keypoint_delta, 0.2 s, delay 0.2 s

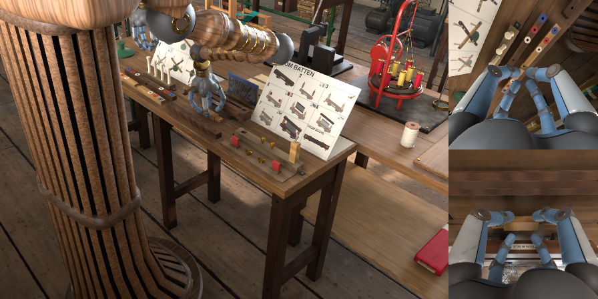R -60 921 1645, 12 99 10, 5 -11 99, 60, tips 0 -40 179, 40 0 179, 0 40 179, -39 0 179. L -354 729 1906, 0 100 0, 55 0 -83, 23, tips 0 22 179, 21 0 178, 0 -21 178, -21 0 178. Base. Camera 1821, 1 57 82, 100 -1 0

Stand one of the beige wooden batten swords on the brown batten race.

R500519499500500497500498505t500501500i500500500m500501500r499500500 L500500500503500496498500503t500500500i500500500m500500500r500500500 B500500500
